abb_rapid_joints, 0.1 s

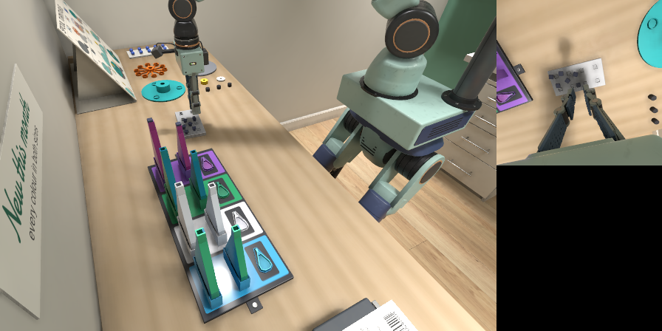R joints 49 45 22 92 -21 48 -12, 482 -298 68, -1 0 -100, -10 -100 0, 21. Torso joints 351. Base. Camera 699 458 543, -35 -64 -68, -89 45 3
MoveAbsJ [48.6,44.6,22.0,91.7,-21.2,48.1,-12.3], vmax, fine, tool0;
g_MoveTo 20.5;
Set_torso [351.1];
Set_base [0.0,0.0,0.0];

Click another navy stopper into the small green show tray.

MoveAbsJ [48.6,45.4,21.8,92.3,-21.6,46.3,-12.5], vmax, fine, tool0;
Set_base [-0.2,0.0,0.0];
